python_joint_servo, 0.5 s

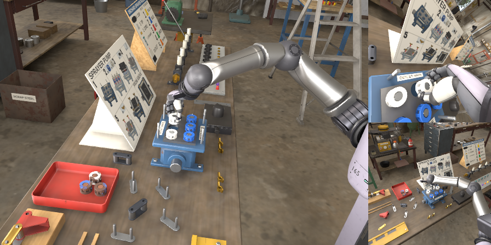R joints 133 30 34 70 -82 -81 97, 595 -315 149, 0 0 -100, 28 -96 0, 27, tips 12 18 104, 20 58 105, 5 58 106, -8 36 47. Torso joints 698. Base. Camera 806 553 677, -23 -82 -52, -97 22 8
arm.servo_j([2.318, 0.529, 0.587, 1.218, -1.438, -1.415, 1.691])
arm.gripper.move(0.027)
arm.move_thumb(0.012, 0.018, 0.104)
arm.move_index(0.020, 0.058, 0.105)
arm.move_middle(0.005, 0.058, 0.106)
arm.move_ring(-0.008, 0.036, 0.047)
torso.move(0.698)
base.move(0.000, 0.000, 0.000)

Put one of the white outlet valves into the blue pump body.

arm.servo_j([2.293, 0.538, 0.566, 1.259, -1.454, -1.370, 1.741])
arm.gripper.move(0.012)
arm.move_thumb(0.013, 0.033, 0.101)
arm.move_index(0.019, 0.051, 0.104)
arm.move_middle(0.005, 0.050, 0.103)
